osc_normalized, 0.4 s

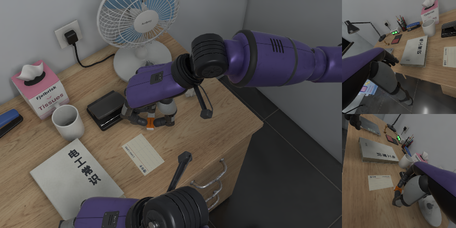R 745 -390 773, 4 1 -100, 100 6 5, 4, tips 30 59 195, 31 101 198, 11 77 112, -17 72 100, -38 72 90. L 763 -36 839, 0 0 -100, -100 0 0, 168, tips 26 18 216, 37 -182 218, 7 -183 219, -22 -184 213, -49 -181 180. Camera 582 165 1744, 9 -52 -85, -99 -13 -3

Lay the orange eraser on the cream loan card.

[0.037, 0.496, -0.034, -0.014, 0.007, 0.300, 1.00, 0.000, 0.000, 0.000, 0.000, 0.000, 0.000, 0.000, 0.006, -0.005, 0.000, 0.009, -0.005, 0.000, 0.000, 0.000, -0.001, 0.003, 0.001, 0.000, 0.000, 0.000, -1.00, 0.000, 0.000, 0.000, 0.000, 0.000, 0.000, 0.000, 0.000, 0.000, 0.000, 0.000, 0.000, 0.000, 0.000, 0.000]
